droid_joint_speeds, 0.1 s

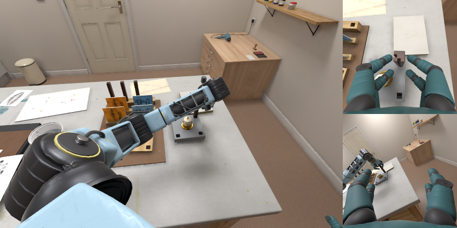R joints -28 24 16 141 80 -46 73, 425 -169 246, 72 68 -16, 57 -70 -43, 112, tips 19 -66 131, 19 66 131, -19 66 131, -19 -66 131. L joints 41 30 -32 84 7 -99 160, 601 362 132, 33 50 -80, 81 -59 -3, 29, tips 19 23 131, 19 -23 131, -19 -21 131, -19 22 131. Torso joints 790. Base. Head 45 45. Camera 111 57 623, 50 50 -70, 70 -71 0

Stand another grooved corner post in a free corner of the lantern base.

[0.00, 0.00, 0.00, 0.00, 0.00, 0.00, 0.00, 0.00, 0.000, 0.000, 0.000, 0.000, 0.000, 0.000, 0.000, 0.000, 0.000, 0.000, 0.000, 0.000, 0.15, 0.03, 0.07, 0.11, 0.05, -0.23, -0.13, 0.74, 0.000, 0.000, 0.000, 0.000, 0.000, 0.000, 0.000, 0.000, 0.000, 0.000, 0.000, 0.000, 0.000, 0.000, 0.000, 0.00, 0.00, 0.00]
